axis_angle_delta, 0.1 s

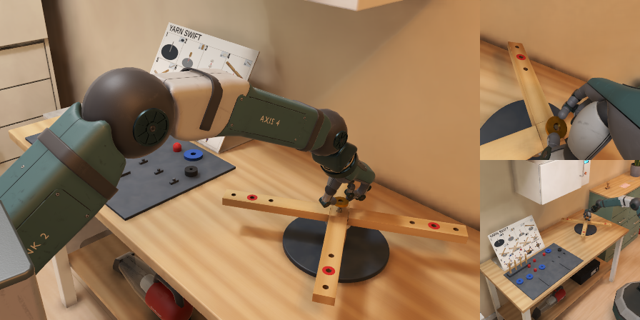R 140 -722 108, 22 0 -98, -22 -97 -5, 17, tips 17 22 107, 18 62 108, 6 45 64. Base. Camera -381 -89 655, 70 -51 -49, -58 -81 1

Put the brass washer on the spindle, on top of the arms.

position: 0.0 0.0 -0.6; gripper: 0.2; thumb: 0.0 0.2 -0.2; index: 0.1 -0.5 -0.2; middle: 0.0 0.0 0.0
base: 0.0 0.0 0.0
